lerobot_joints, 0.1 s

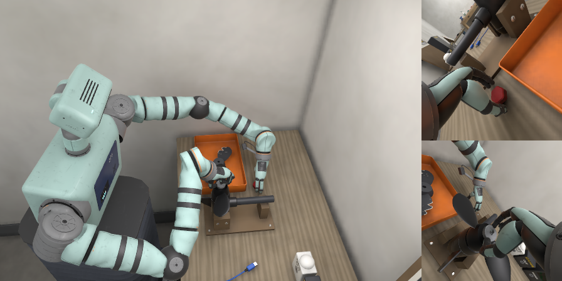R joints 71 13 -47 105 77 -125 98, 452 93 209, 0 0 -100, 90 43 0, 16, tips 14 19 91, 15 58 92, 6 38 53. L joints 73 47 -82 45 -65 74 68, 591 257 23, 0 0 -100, -8 100 0, 52, tips 13 -8 105, 18 -71 105, 3 -72 105. Torso joints 236. Base. Camera 506 -591 1139, -9 69 -72, 99 13 0
{"right_j1.pos": 71.3, "right_j2.pos": 12.6, "right_j3.pos": -47.2, "right_j4.pos": 105.1, "right_j5.pos": 76.9, "right_j6.pos": -125.0, "right_j7.pos": 97.5, "right_grip.pos": 20, "right_thumb_x.pos": 14.1, "right_thumb_y.pos": 19.5, "right_thumb_z.pos": 91.0, "right_index_x.pos": 14.6, "right_index_y.pos": 58.2, "right_index_z.pos": 91.6, "right_middle_x.pos": 5.6, "right_middle_y.pos": 38.1, "right_middle_z.pos": 52.6, "left_j1.pos": 72.9, "left_j2.pos": 47.3, "left_j3.pos": -82.2, "left_j4.pos": 45.3, "left_j5.pos": -64.5, "left_j6.pos": 73.6, "left_j7.pos": 68.2, "left_grip.pos": 64, "left_thumb_x.pos": 12.8, "left_thumb_y.pos": -7.5, "left_thumb_z.pos": 104.7, "left_index_x.pos": 17.8, "left_index_y.pos": -71.4, "left_index_z.pos": 105.4, "left_middle_x.pos": 3.5, "left_middle_y.pos": -72.2, "left_middle_z.pos": 105.4, "t1.pos": 235.8, "forward.pos": 0.0, "left.pos": 0.0, "turn_left.pos": 0.0}

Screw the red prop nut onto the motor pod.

{"right_j1.pos": 70.6, "right_j2.pos": 12.5, "right_j3.pos": -47.3, "right_j4.pos": 105.0, "right_j5.pos": 76.1, "right_j6.pos": -124.3, "right_j7.pos": 96.4, "right_grip.pos": 1, "right_thumb_x.pos": 14.8, "right_thumb_y.pos": 31.5, "right_thumb_z.pos": 86.9, "right_index_x.pos": 16.2, "right_index_y.pos": 47.1, "right_index_z.pos": 87.0, "right_middle_x.pos": 5.6, "right_middle_y.pos": 37.6, "right_middle_z.pos": 53.2, "left_j1.pos": 72.4, "left_j2.pos": 46.8, "left_j3.pos": -82.1, "left_j4.pos": 44.7, "left_j5.pos": -64.4, "left_j6.pos": 73.1, "left_j7.pos": 67.7, "left_grip.pos": 54, "left_thumb_x.pos": 12.8, "left_thumb_y.pos": -12.7, "left_thumb_z.pos": 104.7, "left_index_x.pos": 17.8, "left_index_y.pos": -66.9, "left_index_z.pos": 105.4, "left_middle_x.pos": 3.5, "left_middle_y.pos": -68.2, "left_middle_z.pos": 105.4, "t1.pos": 235.7, "forward.pos": 0.0, "left.pos": -0.1, "turn_left.pos": 0.0}
